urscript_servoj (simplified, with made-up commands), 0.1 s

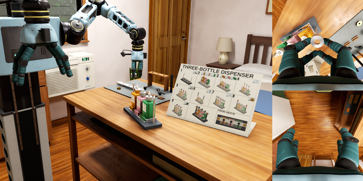R joints 114 21 -101 64 -69 98 132, 555 -125 383, 0 0 -100, 0 100 0, 112, tips 19 -66 131, 19 66 131, -19 66 131, -19 -66 131. L joints 44 135 -72 124 -72 60 122, 211 530 209, -1 0 -100, -69 73 1, 25, tips 18 19 130, 19 -21 131, -19 -5 126, -19 6 126. Torso joints 795. Base. Camera 1196 -376 548, -70 64 -31, 67 74 1
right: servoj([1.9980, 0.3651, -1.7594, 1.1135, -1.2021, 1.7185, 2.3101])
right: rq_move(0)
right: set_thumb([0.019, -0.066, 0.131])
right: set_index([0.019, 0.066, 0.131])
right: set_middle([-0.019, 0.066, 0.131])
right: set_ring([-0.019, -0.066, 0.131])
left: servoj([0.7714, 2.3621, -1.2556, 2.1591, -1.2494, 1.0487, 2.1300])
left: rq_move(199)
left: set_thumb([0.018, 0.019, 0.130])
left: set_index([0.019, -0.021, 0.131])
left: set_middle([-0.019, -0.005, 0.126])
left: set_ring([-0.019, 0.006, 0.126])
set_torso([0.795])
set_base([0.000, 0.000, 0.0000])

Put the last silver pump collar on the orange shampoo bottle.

right: servoj([1.9976, 0.3692, -1.7594, 1.1205, -1.2019, 1.7166, 2.3130])
left: servoj([0.6892, 2.2191, -1.1398, 2.1288, -1.2888, 1.0463, 2.4949])
left: rq_move(233)
left: set_thumb([0.018, 0.000, 0.123])
left: set_index([0.019, 0.010, 0.116])
left: set_middle([-0.019, 0.007, 0.119])
left: set_ring([-0.019, -0.007, 0.119])
set_torso([0.796])
set_base([0.000, 0.000, 0.0001])
